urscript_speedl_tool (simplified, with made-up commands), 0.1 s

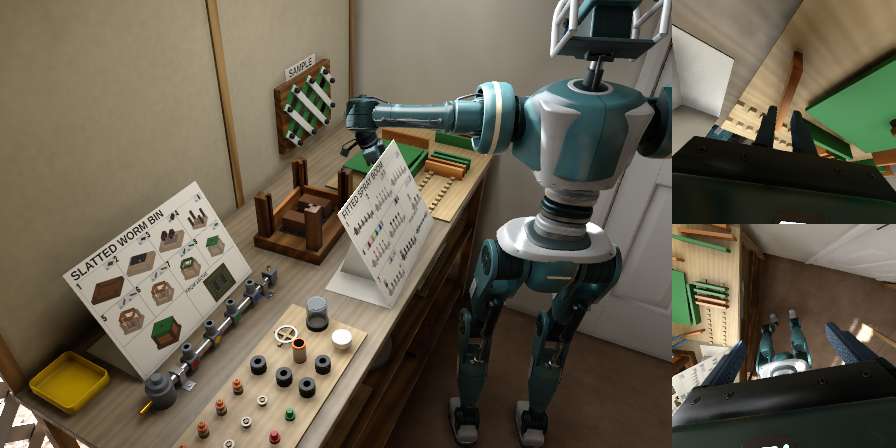R 730 504 1550, 0 100 0, 100 0 -7, 110. L 147 902 1505, 40 92 -3, 7 0 100, 21. Base. Camera 1835, -1 59 80, 100 1 0

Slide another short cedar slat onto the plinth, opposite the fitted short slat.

right: speedl(in_tool([0.000, 0.000, 0.000, 0.00, 0.00, 0.00]), a=5)
right: rq_move(0)
left: speedl(in_tool([0.013, 0.004, -0.011, 0.01, 0.74, -0.02]), a=5)
left: rq_move(207)
set_base([0.000, 0.000, 0.00])
